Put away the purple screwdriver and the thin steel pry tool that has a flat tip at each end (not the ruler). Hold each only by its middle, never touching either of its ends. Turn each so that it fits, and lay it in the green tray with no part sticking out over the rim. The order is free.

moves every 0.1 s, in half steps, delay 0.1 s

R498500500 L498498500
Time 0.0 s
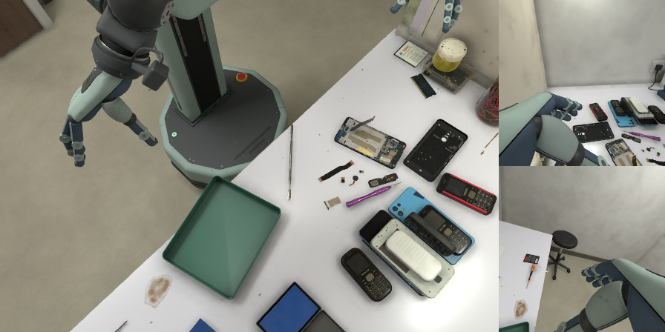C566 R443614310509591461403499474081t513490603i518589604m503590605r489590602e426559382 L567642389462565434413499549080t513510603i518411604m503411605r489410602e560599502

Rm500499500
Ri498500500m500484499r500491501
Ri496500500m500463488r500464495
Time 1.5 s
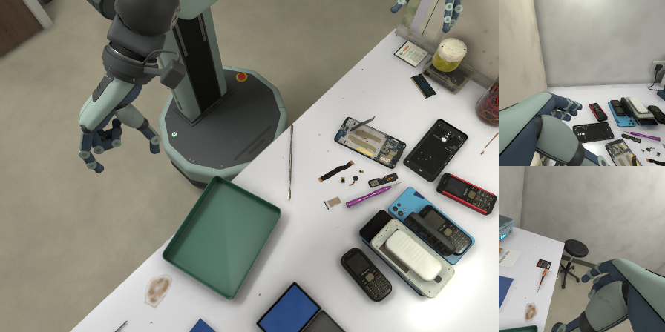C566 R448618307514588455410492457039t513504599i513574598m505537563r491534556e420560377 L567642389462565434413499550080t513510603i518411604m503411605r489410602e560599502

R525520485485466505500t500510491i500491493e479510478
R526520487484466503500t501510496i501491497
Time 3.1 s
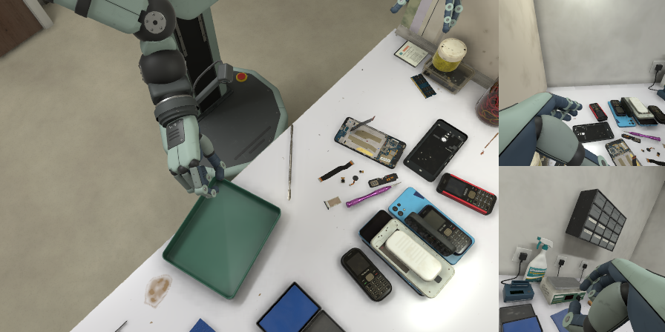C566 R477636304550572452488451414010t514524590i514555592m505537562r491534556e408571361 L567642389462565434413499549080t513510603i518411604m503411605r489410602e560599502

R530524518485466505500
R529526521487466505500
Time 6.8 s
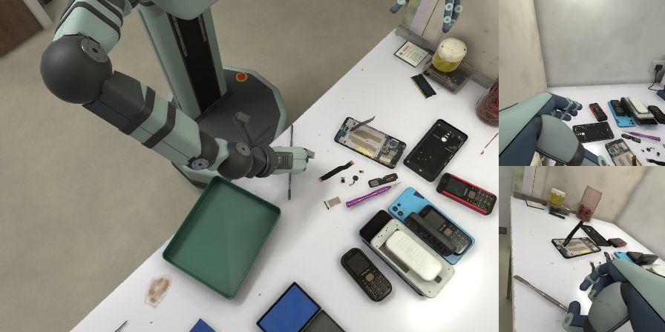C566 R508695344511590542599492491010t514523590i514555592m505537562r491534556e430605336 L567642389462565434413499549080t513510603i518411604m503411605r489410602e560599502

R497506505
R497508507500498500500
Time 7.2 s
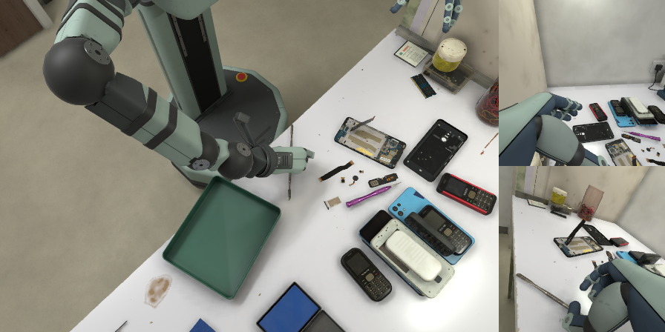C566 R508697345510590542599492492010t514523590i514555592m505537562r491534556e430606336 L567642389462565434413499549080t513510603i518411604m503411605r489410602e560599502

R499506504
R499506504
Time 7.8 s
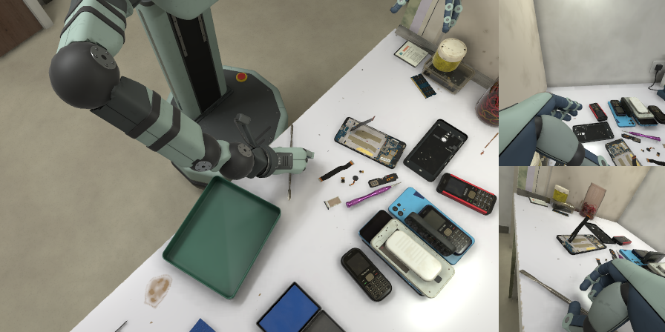C566 R508700346510590542599492492010t514523590i514555592m505537562r491534556e431607335 L567642389462565434413499549080t513510603i518411604m503411605r489410602e560599502

R498508500
R498508500
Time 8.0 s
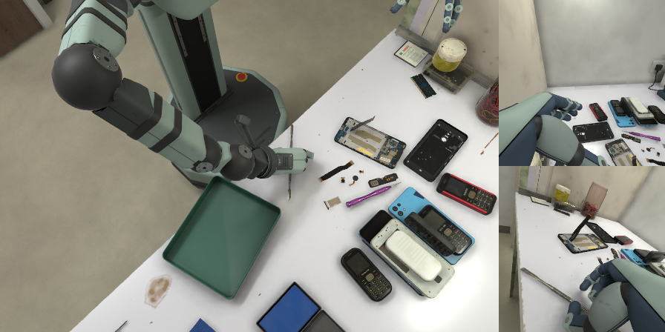C566 R508701346510590542599492493010t514523590i514555592m505537562r491534556e432608335 L567642389462565434413499549080t513510603i518411604m503411605r489410602e560599502

R498510500
R498510500
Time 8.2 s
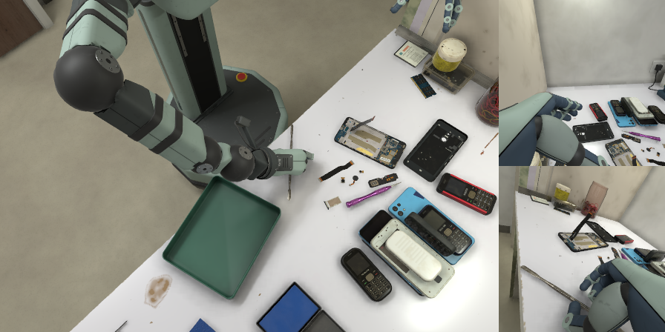C566 R508702346510590542599492493010t514523590i514555592m505537562r491534556e432609335 L567642389462565434413499549080t513510603i518411604m503411605r489410602e560599502

R498510502
R498498502
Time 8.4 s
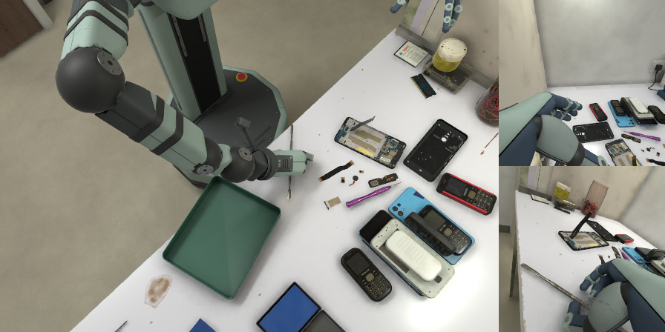C566 R508702346510590542599492493010t515523589i514555592m505537562r491534556e433610335 L567642389462565434413499549080t513510603i518411604m503411605r489410602e560599502

hold
hold
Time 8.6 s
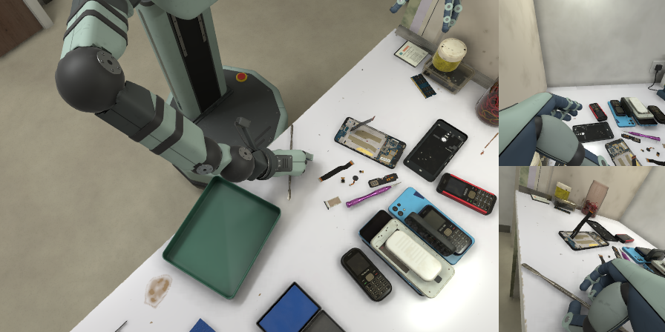C566 R508702346510590542599492493010t515523590i514555592m505537562r491534556e433610335 L567642389462565434413499549080t513510603i518411604m503411605r489410602e560599502

hold
Rt500500501
hold
R498500500
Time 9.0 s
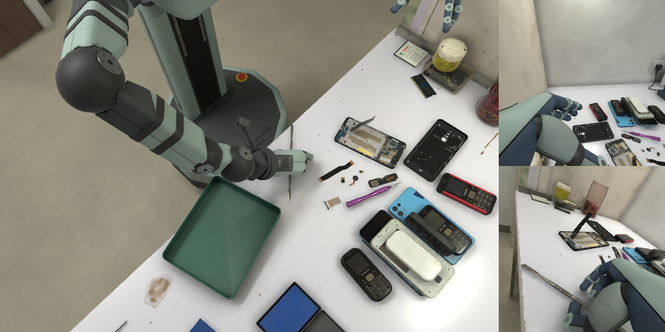C566 R508702346510590542599492493010t515523590i514555592m505537562r491534556e433609335 L567642389462565434413499549080t513510603i518411604m503411605r489410602e560599502

R498504500
Rt500502500i500497500
R498504502t500505500i501495500
Ri501495500
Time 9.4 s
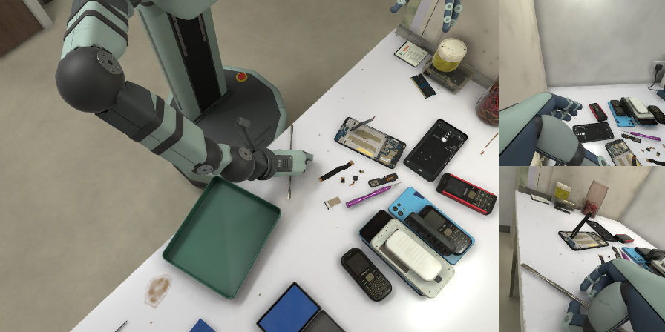C566 R508702346510590542599492493010t515524590i514555592m505537562r491534556e433610335 L567642389462565434413499549080t513510603i518411604m503411605r489410602e560599502

Ri500495500
Ri500495500
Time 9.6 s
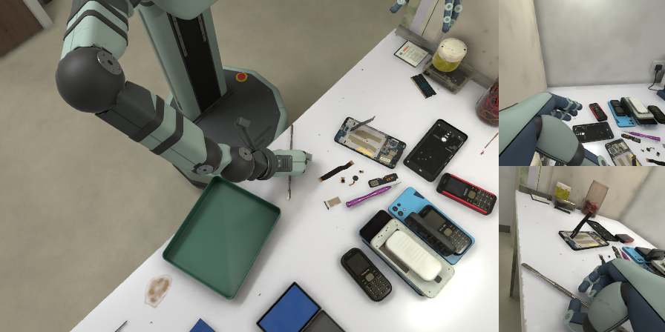C566 R508702346510590542599492493004t516527590i515551592m505537562r491534556e433610335 L567642389462565434413499549080t513510603i518411604m503411605r489410602e560599502

Ri501495500
Rt499501501i501494500
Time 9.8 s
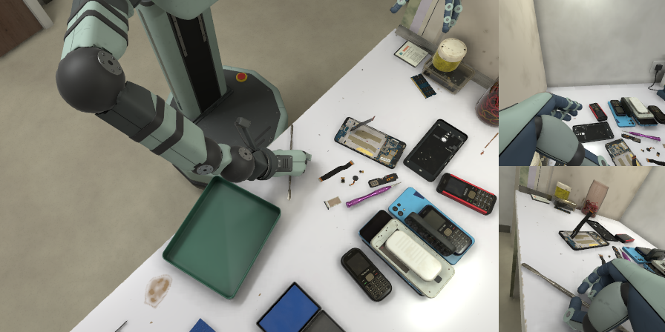C566 R508702346510590542599492493002t516528590i515548592m505536562r491534556e433610335 L567642389462565434413499549080t513510603i518411604m503411605r489410602e560599502

Rt499503500i501495499
Ri500496499
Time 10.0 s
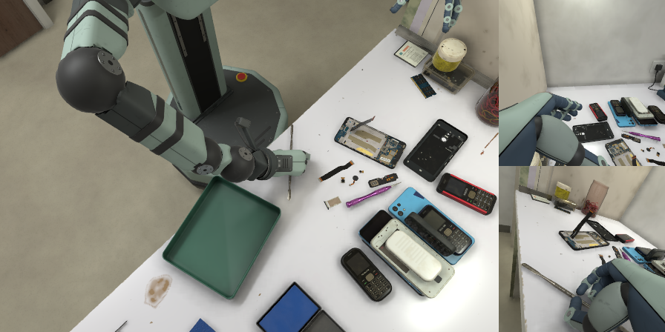C566 R508702346510590542599492493000t516528590i516546592m505536562r491534556e433610335 L567642389462565434413499549080t513510603i518411604m503411605r489410602e560599502

Rt499504500
Rt499500500
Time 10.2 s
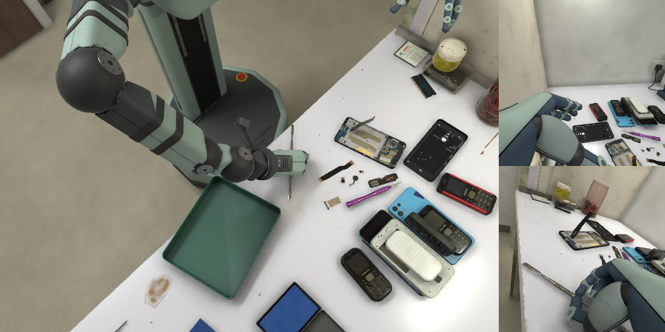C566 R508702346510590542599492493000t516530590i516544592m505536562r491534556e433610335 L567642389462565434413499549080t513510603i518411604m503411605r489410602e560599502

R500496500t500502499i501496498m500500498r500500498
R500490500t500503499i501495497m500500497
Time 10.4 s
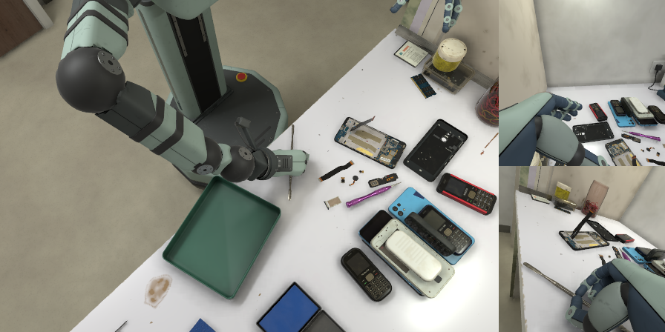C566 R508702346510590542599492493000t515530590i516543592m505536562r491534556e433610335 L567642389462565434413499549080t513510603i518411604m503411605r489410602e560599502

R498480502r500500497
R498472502t500503499i501497498m500500497
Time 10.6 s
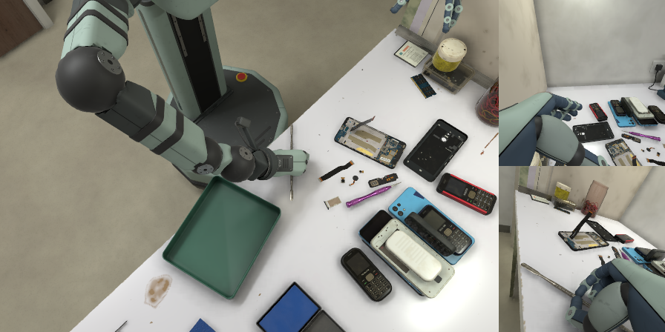C566 R508702346510590542599492493000t515530590i516543592m505536560r491534554e432609335 L567642389462565434413499549080t513510603i518411604m503411605r489410602e560599502

R498464500r500500498
R498462500i500498499r500501498
